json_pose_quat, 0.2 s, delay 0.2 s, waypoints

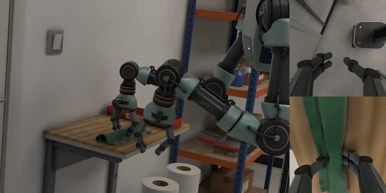R 518 -236 878, 1 0 -100, 91 -42 1, 22, tips 0 -25 146, 12 14 148, -12 14 148. L 382 210 958, 14 -22 -97, -99 -1 -14, 26, tips 0 22 145, 12 -21 147, -12 -21 146. Base. Camera 319 1548 1355, 7 -98 -18, -99 -9 11
{"right": {"position": [0.518, -0.236, 0.878], "rotation": [0.001, 0.842, 0.539, 0.004], "gripper": 0.022, "thumb": [0.000, -0.025, 0.146], "index": [0.012, 0.014, 0.148], "middle": [-0.012, 0.014, 0.148]}, "left": {"position": [0.382, 0.210, 0.958], "rotation": [0.027, 0.698, -0.705, 0.126], "gripper": 0.026, "thumb": [0.000, 0.022, 0.145], "index": [0.012, -0.021, 0.147], "middle": [-0.012, -0.021, 0.146]}, "base": [0.000, 0.000, 0.000]}

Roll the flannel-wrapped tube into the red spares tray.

{"right": {"position": [0.515, -0.235, 0.875], "rotation": [-0.001, 0.842, 0.539, 0.002], "gripper": 0.008, "thumb": [0.000, -0.015, 0.143], "index": [0.012, 0.003, 0.144], "middle": [-0.012, 0.004, 0.144]}, "left": {"position": [0.383, 0.210, 0.957], "rotation": [0.027, 0.697, -0.705, 0.127], "gripper": 0.025, "index": [0.012, -0.021, 0.146]}, "base": [-0.001, 0.000, 0.000]}
